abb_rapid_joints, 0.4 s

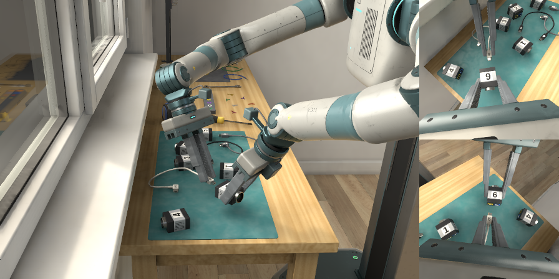R joints 67 -1 -79 67 -88 79 -69, 548 194 65, -34 36 -87, 74 67 -1, 14. L joints 86 68 -121 131 46 -40 -144, 489 268 58, 36 -35 -86, -70 -71 0, 44. Torso joints 750. Base. Camera 605 1150 611, -6 -91 -42, -100 5 3
T_ROB_R: MoveAbsJ [67.2,-1.2,-79.5,67.0,-87.7,79.1,-68.7], vmax, fine, tool0;
T_ROB_R: g_MoveTo 14.4;
T_ROB_L: MoveAbsJ [86.2,68.1,-120.6,130.8,45.9,-39.5,-144.2], vmax, fine, tool0;
T_ROB_L: g_MoveTo 43.6;
Set_torso [749.9];
Set_base [0.0,0.0,0.0];

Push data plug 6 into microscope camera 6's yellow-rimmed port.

T_ROB_R: MoveAbsJ [67.3,-2.4,-79.8,66.1,-87.3,79.8,-71.0], vmax, fine, tool0;
T_ROB_R: g_MoveTo 0.0;
T_ROB_L: MoveAbsJ [86.1,67.4,-120.3,130.5,45.8,-39.6,-143.9], vmax, fine, tool0;
T_ROB_L: g_MoveTo 33.4;
Set_base [0.1,0.0,0.0];
